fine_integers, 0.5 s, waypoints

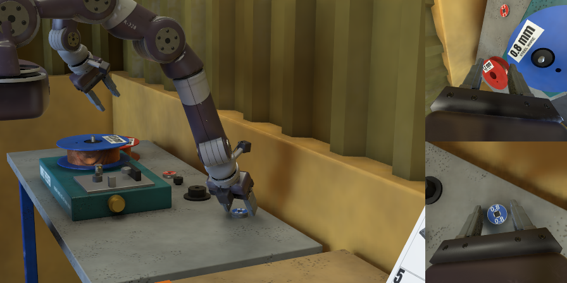R 593 -75 22, 49 41 -77, 64 -77 -1, 56. L 390 359 234, 55 27 -79, -78 -16 -60, 50. Base. Camera -93 -1454 527, 40 89 -22, 91 -41 0
59311,-7538,2203,-25877,-9263,-9390,5600,38969,35871,23411,-19977,15375,-3834,4982,0,0,0

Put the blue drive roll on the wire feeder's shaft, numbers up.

59241,-7590,1784,-25882,-9262,-9435,5600,38927,35868,23420,-19975,15371,-3833,4982,4,-12,2
